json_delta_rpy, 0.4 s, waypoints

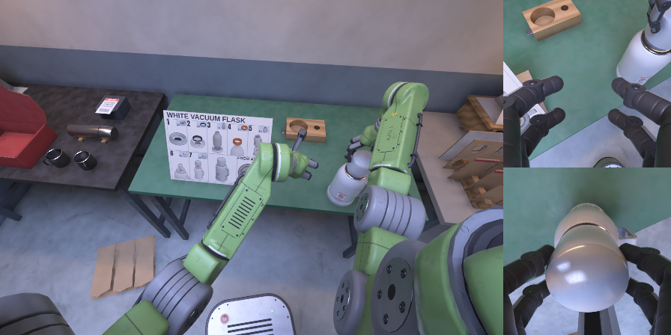R 501 -445 237, 0 0 -100, -64 -77 0, 60, tips 19 -37 146, 18 38 146, -18 40 146, -18 -39 146. L 490 -210 289, 48 -48 -73, -70 -71 0, 46, tips 18 31 147, 18 -31 147, -18 -31 147, -18 31 147. Base. Camera 105 -12 846, 57 -8 -82, -14 -99 0

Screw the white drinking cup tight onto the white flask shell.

{"right": {"position": {"x": -0.5, "y": 0.4, "z": -9.2}, "rotation": {"roll": -0.1, "pitch": -0.1, "yaw": 0.0}, "grip": 0.35, "thumb": {"thumb_x": -1.2, "thumb_y": 30.2, "thumb_z": -9.0}, "index": {"index_x": 2.0, "index_y": -44.0, "index_z": -16.0}, "middle": {"middle_x": 2.0, "middle_y": -47.1, "middle_z": -17.0}, "ring": {"ring_x": 2.0, "ring_y": 44.0, "ring_z": -15.0}}, "left": {"position": {"x": -0.3, "y": 0.4, "z": 0.2}, "thumb": {"thumb_x": 0.0, "thumb_y": -0.2, "thumb_z": 0.0}, "index": {"index_x": 0.0, "index_y": 0.5, "index_z": -0.1}, "middle": {"middle_x": 0.0, "middle_y": -0.1, "middle_z": 0.3}, "ring": {"ring_x": 0.0, "ring_y": -0.3, "ring_z": 0.0}}, "base": {"forward": 0.1, "left": 0.0, "turn_left": 0.0}}
